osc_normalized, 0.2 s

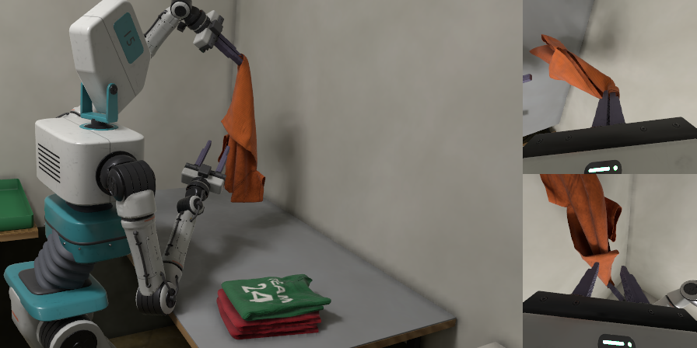R 471 5 333, 69 51 51, -67 71 20, 51. L 572 56 613, 80 -13 -59, 58 41 70, 3. Base. Camera -509 -1384 725, 62 74 -27, 78 -63 8

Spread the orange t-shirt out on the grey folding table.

[0.001, 0.000, 0.046, 0.000, 0.000, 0.000, 0.21, 0.001, 0.000, 0.039, 0.000, 0.000, 0.000, 1.00, 0.000, 0.000, 0.000]
